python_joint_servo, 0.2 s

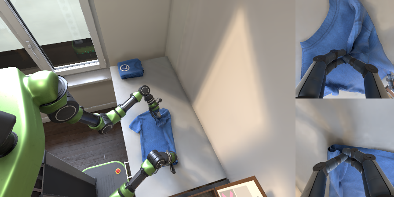R joints -29 5 100 -23 -59 -151, 555 -13 827, 19 1 -98, -98 -6 -19, 0, tips 0 -1 140, 12 3 143, -12 3 144. L joints 27 12 90 58 -96 101, 553 315 835, 14 -27 -95, 46 -84 30, 0, tips 0 4 141, 12 -6 145, -12 -7 144. Torso joints 609. Base. Camera 342 -212 1925, 15 54 -83, 97 -25 1
right.servo_j([-0.506, 0.092, 1.743, -0.401, -1.031, -2.637])
right.gripper.move(0.000)
right.move_thumb(0.000, -0.001, 0.140)
right.move_index(0.012, 0.003, 0.143)
right.move_middle(-0.012, 0.003, 0.144)
left.servo_j([0.480, 0.214, 1.569, 1.011, -1.668, 1.766])
left.gripper.move(0.000)
left.move_thumb(0.000, 0.004, 0.141)
left.move_index(0.012, -0.006, 0.145)
left.move_middle(-0.012, -0.007, 0.144)
torso.move(0.609)
base.move(0.000, 0.000, 0.000)

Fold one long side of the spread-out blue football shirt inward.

right.servo_j([-0.502, 0.114, 1.720, -0.391, -1.059, -2.641])
right.move_thumb(0.000, 0.009, 0.135)
right.move_index(0.012, -0.006, 0.139)
right.move_middle(-0.012, -0.007, 0.139)
left.servo_j([0.456, 0.207, 1.580, 0.990, -1.644, 1.787])
left.move_thumb(0.000, -0.007, 0.135)
left.move_index(0.012, 0.005, 0.139)
left.move_middle(-0.012, 0.004, 0.139)
